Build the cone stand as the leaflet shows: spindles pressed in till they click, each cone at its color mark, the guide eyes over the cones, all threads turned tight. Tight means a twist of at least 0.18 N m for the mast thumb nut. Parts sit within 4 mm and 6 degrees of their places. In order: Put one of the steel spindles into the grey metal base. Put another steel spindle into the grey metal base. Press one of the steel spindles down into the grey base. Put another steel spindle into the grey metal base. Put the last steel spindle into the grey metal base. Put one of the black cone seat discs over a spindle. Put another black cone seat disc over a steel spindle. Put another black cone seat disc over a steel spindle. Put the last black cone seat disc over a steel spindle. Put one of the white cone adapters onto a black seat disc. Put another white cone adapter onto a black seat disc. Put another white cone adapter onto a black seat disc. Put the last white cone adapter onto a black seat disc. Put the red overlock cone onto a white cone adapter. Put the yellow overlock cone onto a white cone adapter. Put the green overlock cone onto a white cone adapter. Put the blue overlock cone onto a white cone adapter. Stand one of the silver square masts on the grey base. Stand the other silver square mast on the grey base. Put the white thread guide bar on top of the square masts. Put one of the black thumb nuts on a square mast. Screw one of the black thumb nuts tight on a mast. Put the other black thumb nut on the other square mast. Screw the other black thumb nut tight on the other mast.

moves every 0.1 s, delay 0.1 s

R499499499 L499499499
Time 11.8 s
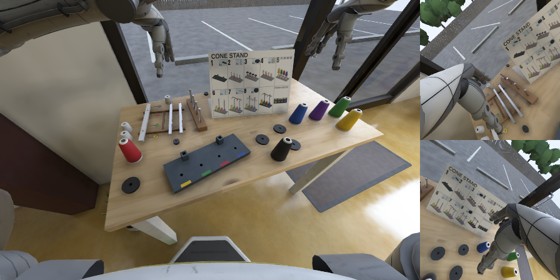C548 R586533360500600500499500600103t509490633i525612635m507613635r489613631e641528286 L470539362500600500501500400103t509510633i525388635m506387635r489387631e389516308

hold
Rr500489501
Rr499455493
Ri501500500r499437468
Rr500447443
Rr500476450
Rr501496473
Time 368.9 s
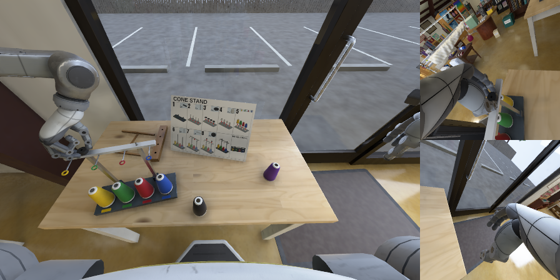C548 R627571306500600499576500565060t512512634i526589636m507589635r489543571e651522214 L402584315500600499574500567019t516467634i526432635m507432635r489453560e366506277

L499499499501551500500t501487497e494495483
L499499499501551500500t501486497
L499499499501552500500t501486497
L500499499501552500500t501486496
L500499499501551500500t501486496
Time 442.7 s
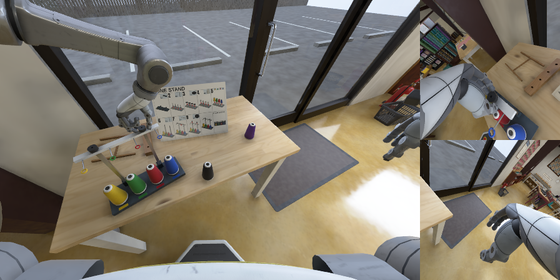C548 R626572306500600500576500565060t512512634i526589636m507589635r489543571e651522213 L441585341501600501596499529030t515473634i526426635m507426635r489457571e400500309

L498500499499449499500e495513504
L497500499500448499500
L498500498500449499500
L499500498500449499500
L498499499500448499500
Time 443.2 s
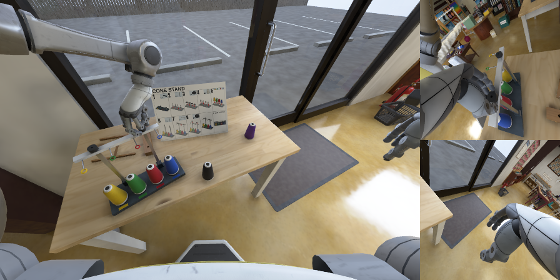C548 R626571306500600500576500565060t512512634i526589636m507589635r489543571e651522213 L441585341500600501530499595030t515473634i526426635m507426635r489457571e396506309

L498499499500448498500
L498500499500449498500
L498499499500449498500
L498499499500448498500
L498499498500448498500e470498464
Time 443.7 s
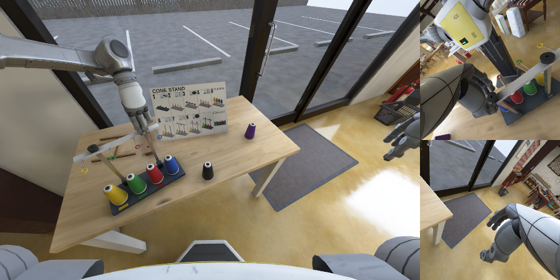C548 R627571306500600500576500565060t512512634i526589636m507589635r489543571e651522213 L441585341499600501447499585030t515473634i526426635m507426635r489457571e381510299

L499499498500449499500
L499499499501449499500
L499499499501450498500
L499499498501460498500
L499498499501472499500
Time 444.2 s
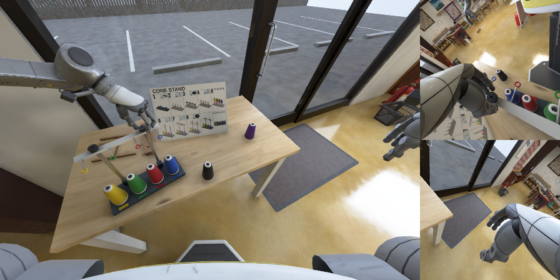C548 R627572306500600500576500565060t512512634i526589636m507589635r489543571e651522214 L441585341499600500400499496030t515473634i526426635m507426635r489457571e367508279

L500498499501485499500
L500499499
hold
hold
Lt500498500i500502500m500502500
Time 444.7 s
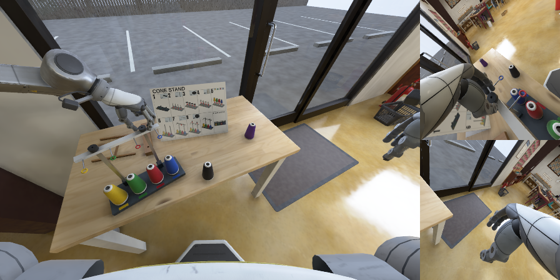C548 R627572306500600499576500565060t512512634i526589636m507589635r489543571e651522214 L441585341500600500405500470030t515473634i526426635m507426635r489457571e365506274

Lt501495500i500505500m500505500
L500500499500501500500
Lt501496500i500505500m500505500
L499499499500501500500t500501500i500506500m500502500
L499499499500502500500t500497499i499502499
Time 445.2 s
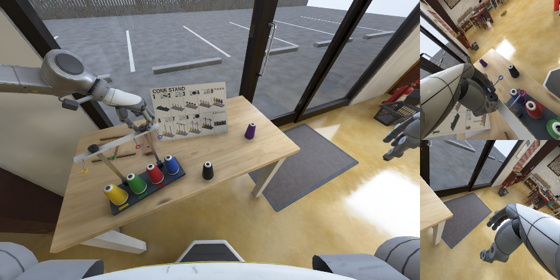C548 R627572306500600500576500565060t512512634i526589636m507589635r489543571e651522214 L441585341500600500404500471022t515469634i526431636m507431635r489457571e365506274

L500500499500504500500t501491498i499503499m500503499r500500498
L500500499500507500500t502485496i499503498m500505498r500500497
L499499499500511500500t501488497i499503499m500503498r500500497
L500499499500517500500t501489497i499505498m500505498r500500497
L500499499500530501500t501490498r500500497
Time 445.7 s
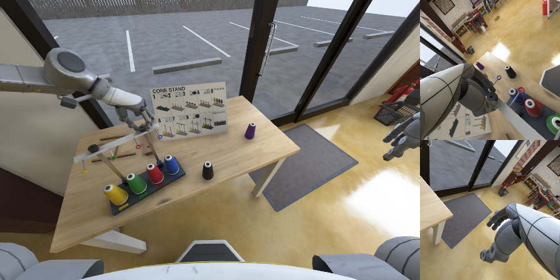C548 R627571306500600500576500565060t512512634i526589636m507589635r489543571e651522214 L441585341500600500402500479020t516468634i526432635m507432635r489457569e365508276

L500499499500543501500t501489497i499506498r500500497
L500500500500550500500t501488497i499507499m499506498r500500497
L501499499500551500500t501486496i499507498m499507497r500499497e529504542
L501499499500551501500t501486496r500499497
L500499499500549501500t501486496r500499497
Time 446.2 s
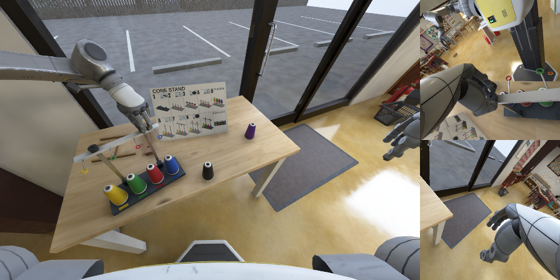C548 R627571306500600500576500565060t512512634i526589636m507589635r489543571e652522213 L441585341501600501417500556019t516468634i526432635m506432635r489456564e374511292

L500499499499537501500t501486496r500499498
L500499499499524501500t501486496
L500499499500518501500t500486496r500498499e516497513
L500499499500517501500t500486496
L500499499500517501500t500486496
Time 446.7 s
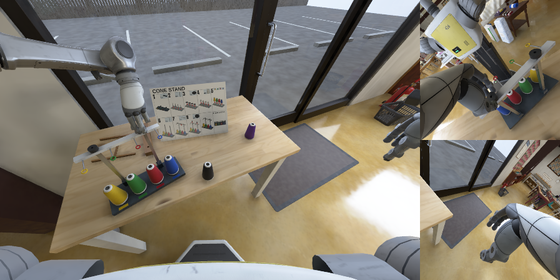C548 R627571306500600500576500565060t512512634i526589636m507589635r489543571e651522213 L441585341501600500465500594019t516467634i526432635m506432635r489454561e385511303

L500499499500520501500t500486496
L500499499501532501500t500486496
L499499499501544501500t500486496
L500499499500550501500t500486496e524491513
L500499499500551501500t500486496
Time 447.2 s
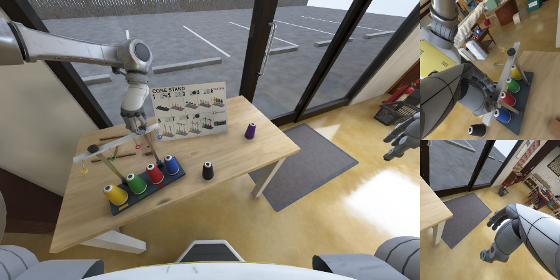C548 R627571306500600500576500565060t512512634i526589636m507589635r489543571e651522213 L441585341501600500508500600019t516467634i526432635m506432635r489453560e393510309

L500499498501551501500t500487496e521478503
L499499498501551501500t500487496e518475498
L499499499501551501500t500487496
L499499499501551501500t499487496
L499499499501551501500t499487496e495486489
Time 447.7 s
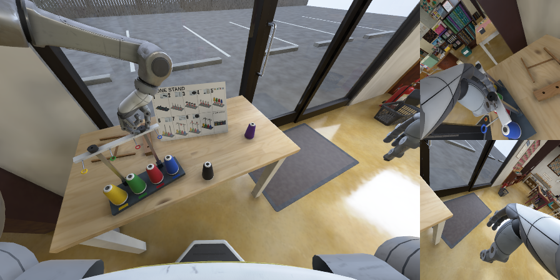C548 R627572306500600499576500565060t512512634i526589636m507589635r489543571e651522213 L441585341501600500586499551019t516467634i526432635m506432635r489453560e400501309

L499498499500551501500t499487496
L499498499500551501500t499487496
L499499499501551500500t499487496
L499499499501552499500t499487496
L498498499501552499500t499487496
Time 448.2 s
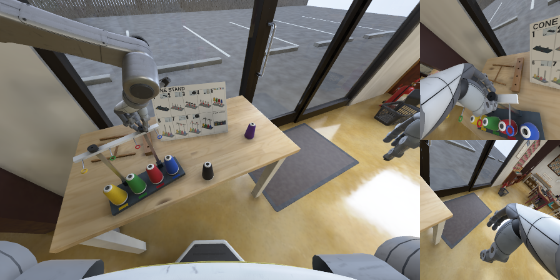C548 R626572306500600499576500565060t512512634i526589636m507589635r489543571e651522213 L441585341500600499591500459019t516467634i526432635m506432635r489453560e392496301

L499498499501551499500t499487496
L499499499501551499500t499487496
L499499498501551499500t499486496e462514456
L499498498501549499500t499486496
L499498499501540499500t498486496
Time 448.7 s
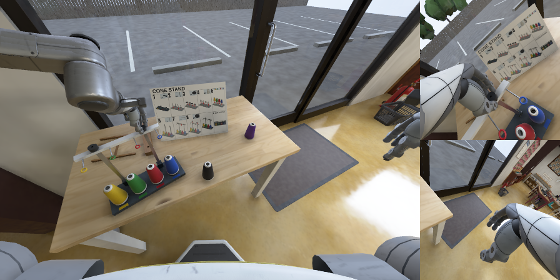C548 R627571306500600500576500565060t512512634i526589636m507589635r489543571e651522214 L441585341499600499508499400019t516467634i526432635m506432635r489453560e371501280

L499498500501528498500t498487496
L499498500501515498500t498487496
Lt498486496m501506498
Lt498486496
Lt498487497
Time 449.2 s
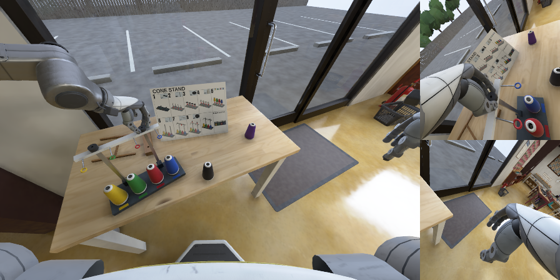C548 R627572306500600499576500565060t512512634i526589636m507589635r489543571e652522214 L441585341499600500465500406019t516467634i526432635m506432635r489453560e364506271

Lt498487497
Lt498486496
Lt498486496
L500498499t498486496
Lt498486496
Lt498486496
Lt498486496
Lt498486496
L501498499500499500500t499493498i499503499m500503499
L501498499500496500500t500499500i500500501m500501500
L500499499500492500500t500501500i500499500m500499500
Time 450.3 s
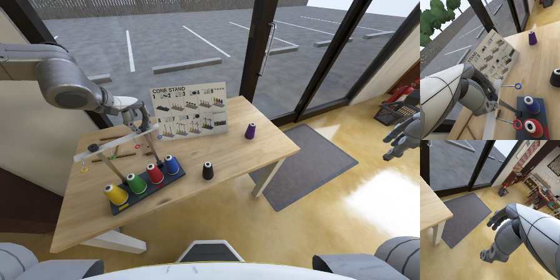C548 R627572306500600500576500565060t512512634i526589636m507589635r489543571e652522214 L441585341500600500466500406020t515468634i526432635m507431635r489453560e364506272

L500499498500487500500
L500499498500476500500t500500499i500499499m500499499e513489515
L500500499500461500500t500501500i500499500m500499500
L500499499500450501500t500503500i500496500m500497500
L501499500500446501500i500497500m500497500e543483548
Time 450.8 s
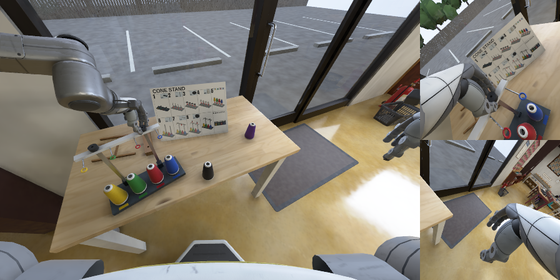C548 R627571306500600500576500565060t512512634i526589636m507589635r489543571e652522214 L441585341501600499514499401024t515470634i526430635m507430635r489453560e369502278

L501499500500446501500r500501502
L499499499500447502500r500502505
L499500498499447502500m500499500r500501506e542498539
L499500498499446501500i499499500r500501506
L499500499499446501500r500501505
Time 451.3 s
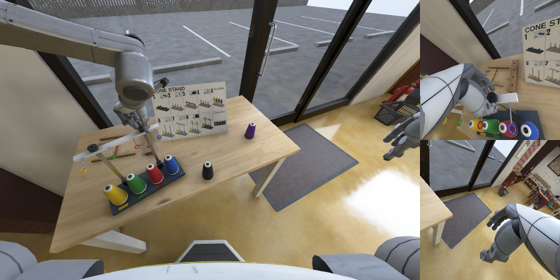C548 R627571306500600500576500565060t512512634i526589636m507589635r489543571e651522214 L441584341501600501587499450029t515472634i526427635m507427635r489455565e390497300

L499501499499447501500r500502504e522510522
L499501499499447501500r500501503
L499500498499447500500e514504511
L498500498499447499500
L498499499500446499500e498509503
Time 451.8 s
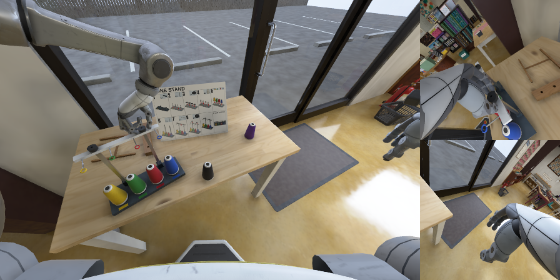C548 R626572306500600500576500565060t512512634i526589636m507589635r489543571e651522213 L441585341500600501584500555030t515472634i525426635m507426635r489457571e401501310

L498500499500446500500
L498500499500446499500
L498500499500447498500
L498500499500447499500
L498500498500446499500
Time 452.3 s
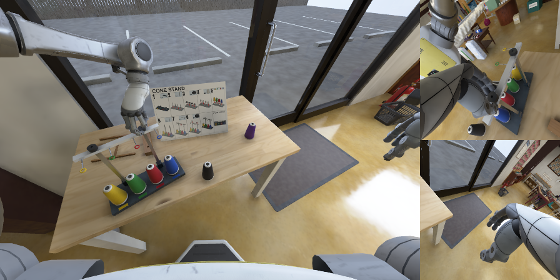C548 R627571306500600500576500565060t512512634i526589636m507589635r489543571e651522213 L441584341499600501498499600030t515472634i525426635m507426635r489456571e394506308

L498500499500446498500
L498500499500453498500
L498499499500465498500
L499499499501478498500
L500500499501491499500
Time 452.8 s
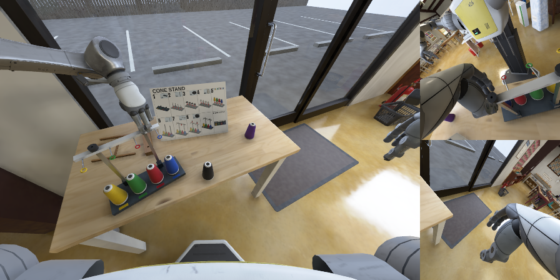C548 R627571306500600500576500565060t512512634i526589636m507589635r489543571e651522213 L441584341499600500428500570030t515472634i525426635m507426635r489456571e379509297

hold
hold
hold
hold
hold
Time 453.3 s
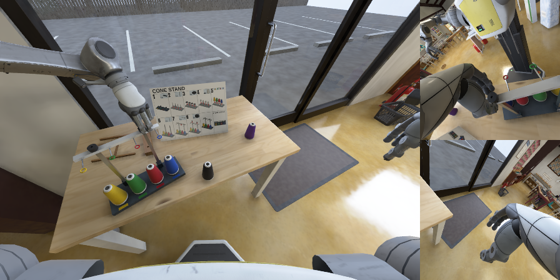C548 R627571306500600499576500565060t512512634i526589636m507589635r489543571e651522213 L441585341500600500423500564030t515472634i525426635m507426635r489456571e377509294

L498500498
hold
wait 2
L500499499t501497500i500502500m500503500
Lt501495500i500503500m500505500
Li500503500
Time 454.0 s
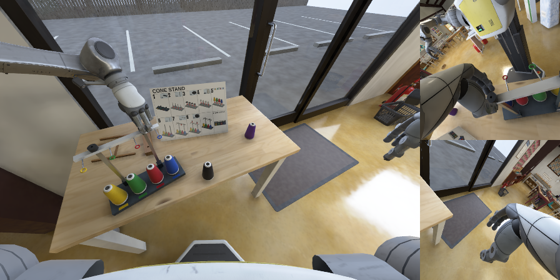C548 R627571306500600500576500565060t512512634i526589636m507589635r489543571e651522213 L441585341500600500423500564027t515471634i525427635m507428635r489456571e377509294

L500499500500501500500t501496500i500503500m500505500
L500499500500502500500t500501500i500503500m499500500
L500500499500502500500i500504501
L500500499500504500500t500498499i500499500m500501499e505498505
L499499499500507500500t501491498i500500499m500504499r500500499
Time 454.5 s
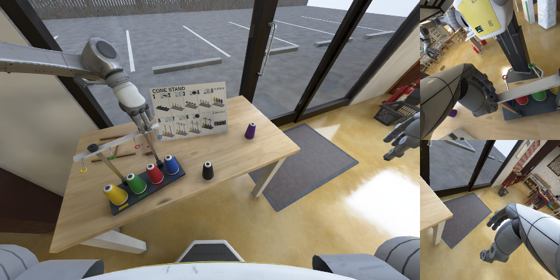C548 R627571306500600500576500565060t512512634i526589636m507589635r489543571e651522213 L441585341500600500425500566023t515471634i525431636m506430635r489456571e378509295

L499499499500511500500t501486497i500503498m500507498r500500497
L500499499500515500500t501485496i499507498m500507498
L500499499500523500500t501487496m500507497r500500497
L500499499500530500500t501488496r500500497
L500499499500534500500t501488497r500500497
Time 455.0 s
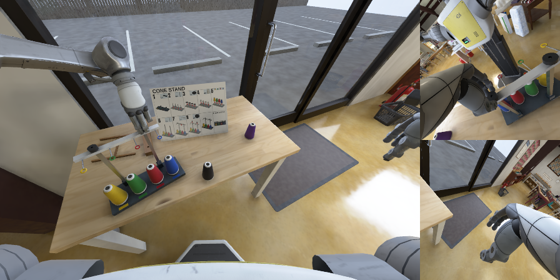C548 R627571306500600500576500565060t512512634i526589636m507589635r489543571e651522213 L441585341501600500449500586018t516466634i525430635m507433635r489456568e382509300

L500499498500534501500t501488497i499508498m500506498r500500497e523497518
L499499498500529501500t500488497r500499497
L499499498500524501500t500488497r500499497
L499499499500514500500t500488497m500504499r500499497
Lt500487497r500499498
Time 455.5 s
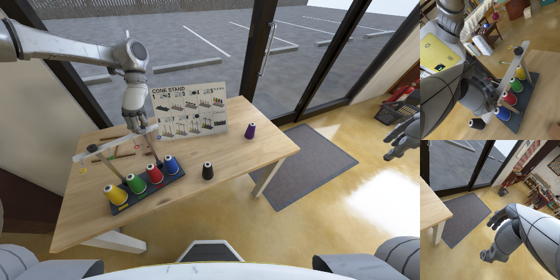C548 R627572306500600500576500565060t512512634i526589636m507589635r489543571e651522213 L441585341500600500500500600018t516467634i525430635m507434634r489455563e391508307

Lt500488497
Lt500488496r500498499
L499500498500501501500t501484495i499510497m500505497
L499500498500504501500t502473490i498515495m500510495
L498499498500509500500t503468487i498518494m499513494
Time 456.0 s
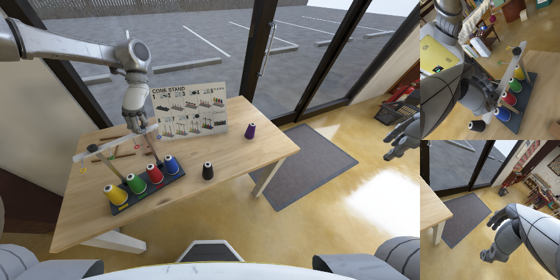C548 R627572306500600500576500565060t512512634i526589636m507589635r489543571e651522213 L441585341500600500501500600018t516467634i525430635m507434635r489453560e392508308

L498499499500516500500t503467486i498519493m499513494
L498500499500522500500t503467486
L499500498500525500500t503468486e513494506
L499499498500526500500t503468486
L499499499500526500500t502468486
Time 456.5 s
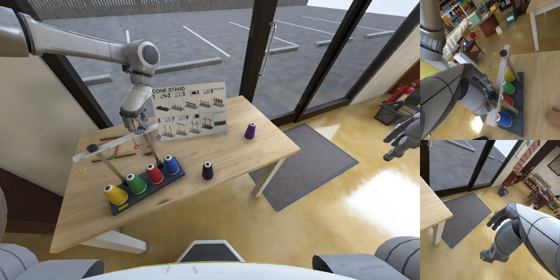C548 R627572306500600500576500565060t512512634i526589636m507589635r489543571e651522213 L441585341500600500536500593016t516466634i525430635m506436634r489453560e396507310

L498500499500525500500t502468486i498520493
L498499499500525500500t502468487
L499499499500525500500t502468487
L499499498501525500500t502469487
L498499498501526500500t502469487m501513494e506491498
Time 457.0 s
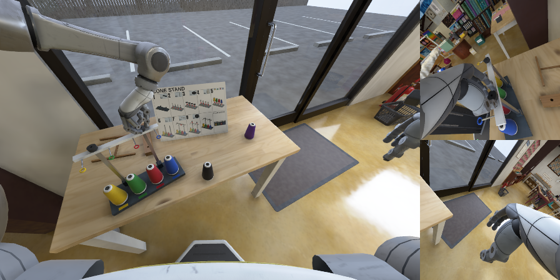C548 R626572306500600499576500565060t512512634i526589636m507589635r489543571e651522213 L441585341501600499574500567015t516465634i527430635m505436634r489453560e399504311

L498499499500526500500t502469487i496521493m501510496
L498499500500525501500t501470487i496521492m500508496
L498499501501524500500t501470487i496522492m500506496
L498499501501525500500t501470487m500505497
L499499501500525500500t501470487m500503498
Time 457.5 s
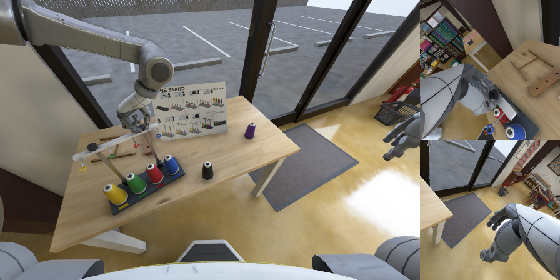C548 R626571306500600500576500565060t512512634i526589636m507589635r489543571e651522214 L441585341500600499595500530012t516463633i526429636m506441632r489453560e400500310

L499499501500525500500t501471487i496524491
L499499502501525499500t501470487i496527490m500502500
L499499503501525499500t501471487m500500501e492491490
L499499503501525499500t500473489i497525491m500506498
L500499503501525499500t500472488
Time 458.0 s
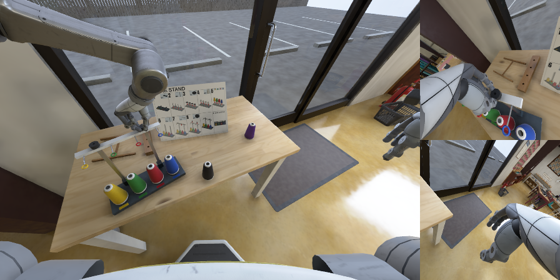C548 R627571306500600500576500565060t512512634i526589636m507589635r489543571e651522215 L441585341500600499599500484008t517462633i526430636m506445631r489453560e397497306

L500499503501526499500t500472488
L501499504501526499500t503471486i498520493m500501499
L503499505501525499500t503471486i498521493m500502499
L504499504501525499500t503472487
L505499504501526499500t503472487
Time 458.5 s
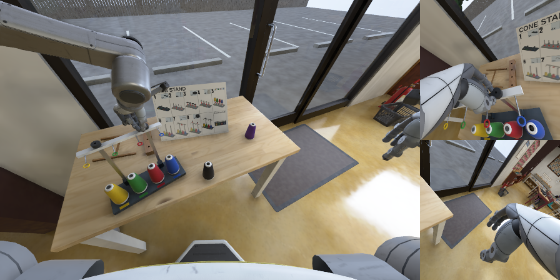C548 R627571307500600500576500565060t512512634i526589636m507589635r489543571e652522215 L440585341499600499578500438000t518457632i523431636m506450629r489453560e390496300

L505499505501525499500t503473487e483500483
L506499505501520498500t503474488
L509498505501515498500t502476488i500521493m500504499
Lt502477488m500505498
Lt502477488
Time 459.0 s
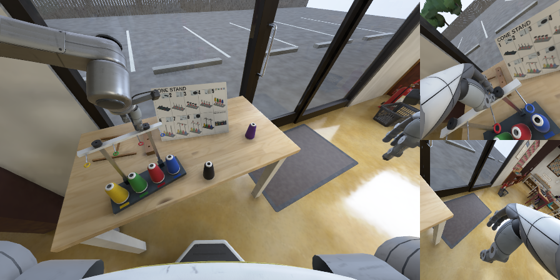C548 R627571307501600500576500565060t512512634i526589636m507589635r489543571e653522215 L440585341499600500552500415000t519451631i523435635m506449630r489453560e383497291

L511498502500502499500t502477489i499519493m499505498
Lt502477489
Lt502477488m499506497
Lt502478488i499521492
L503499500500500500500t502478488
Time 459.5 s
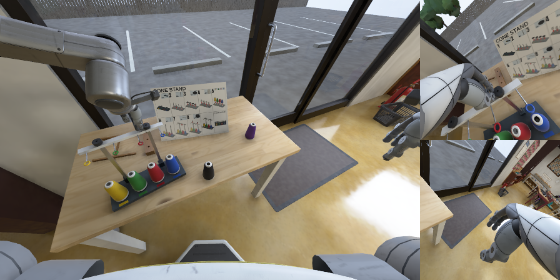C548 R627571306500600500576500565060t512512634i526589636m507589635r489543571e653522214 L440585341499600500551500414000t519448630i524435636m506452629r489453560e382497291

Lt502478488i498521492m499505498
Lt502479489
Lt501482490
Lt501483491m499505498
Lt501483490i495516493
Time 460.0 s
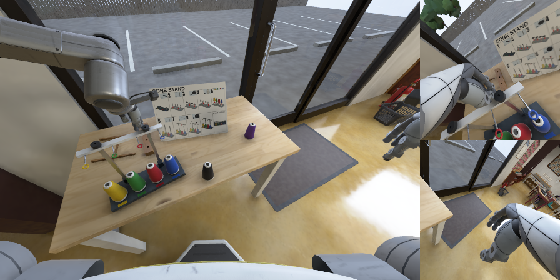C548 R627571306500600500576500565060t512512634i526589636m507589635r489543571e652522214 L439585341498600500551501414000t520442628i527441635m506453630r489453560e380497289

L503499498
L501499499500500500500i495516494
Lt503485489i496516494
Lm498505497
Li496516494m498505498
L502500498t503486489i497513495
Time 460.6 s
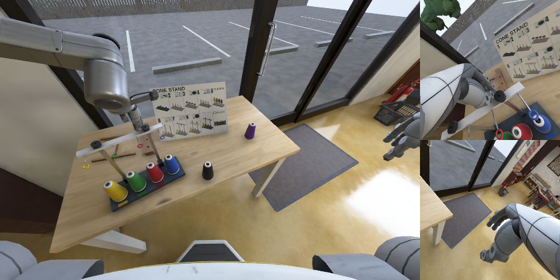C548 R627571306500600500576500565060t512512634i526589636m507589635r489543571e651522214 L438585341497600500551501414000t520443628i527441635m507454629r489453560e380497289

L505500498500500498500t501498495i498505498m498495502r500501503
L508500498500500497500t497520502i500488503m499482505r500501505
L508499497t494533504i501482503m500476506r500504508
Lt493537506i502483503m499482504r500503508
Lt493537508i500489501m500486502r500501505
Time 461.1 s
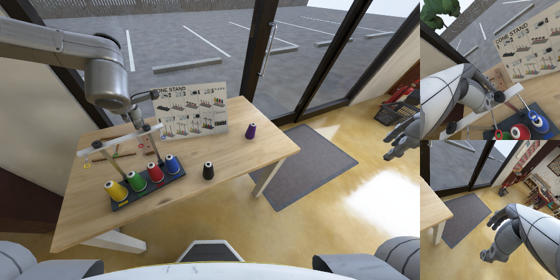C548 R627571306500600500576500565060t512512634i526589636m507589635r489543571e652522214 L440585342499600500551501414000t520448624i528432638m505439634r489455566e381497290

L507502497t493535509r500500503
Lt493535509i498498499
Lt494533509i499501499m501499500
Li499503498m501500500
hold
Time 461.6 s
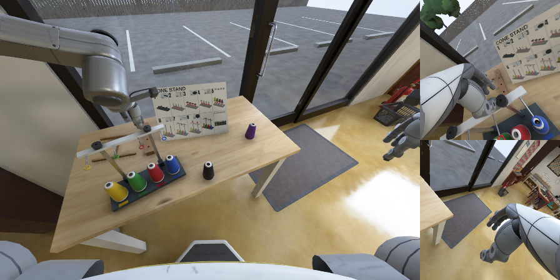C548 R627571306500600500576500565060t512512634i526589636m507589635r489543571e652522214 L440583342500600500551501414021t517461629i527422638m506426636r489457571e381497289

Lt494531506i499502499
Lt494532506
Lt494533506
Lt494535506i499501499
Lt493537505
Lt493540504
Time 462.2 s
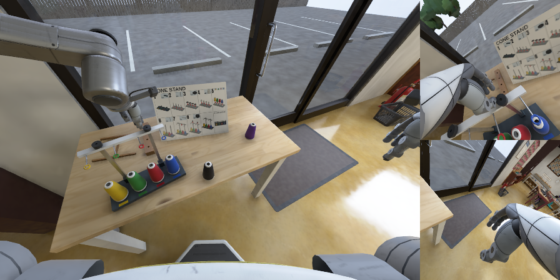C548 R627571306500600500576500565060t512512634i526589636m507589635r489543571e652522214 L440583342500600501551501414016t517458631i526425636m506426636r489457571e381497289

Lt493542503
Lt493544502
L508507496t492546502
L506507496t492547501i500499500m500499500
L504506497
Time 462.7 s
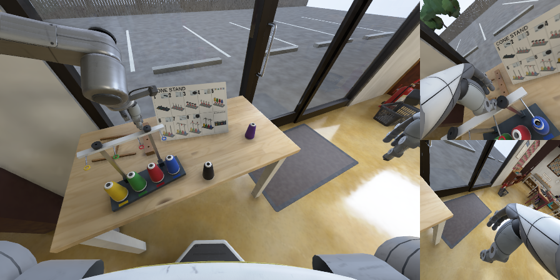C548 R627571306500600500576500565060t512512634i526589636m507589635r489543571e652522214 L440582343500600501551501414023t516465633i525426635m506426636r489457571e380497289

L502503499t495529499
L497496501t503482500
L494495499t505471501
L494495499t504475500
L496495500t502488499
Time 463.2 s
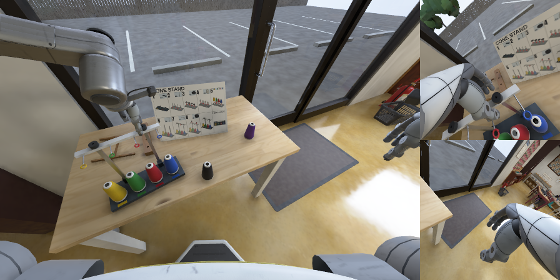C548 R627571306500600500576500565060t512512634i526589636m507589635r489543571e651522214 L438583342500600500551500414040t513482635i525425635m506425636r489457572e379497288

L498495500t501495499
L499495499
L500494499
L499495499
L499497499
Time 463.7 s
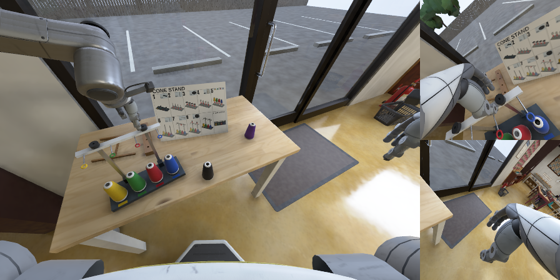C548 R627571306500600500576500565060t512512634i526589636m507589635r489543571e651522214 L438580342500600500551500414032t515474634i525425635m506425636r489457572e378496286

hold
hold
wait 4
L500500499
hold
hold
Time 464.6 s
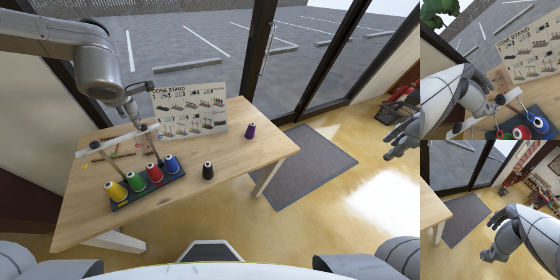C548 R627571306500600500576500565060t512512634i526589636m507589635r489543571e651522214 L438580343500600500551500414032t515474634i525425635m506425636r489457572e378496286

Lt500501500
L501500499
L504501500
L506502500
L506504500
L504507499
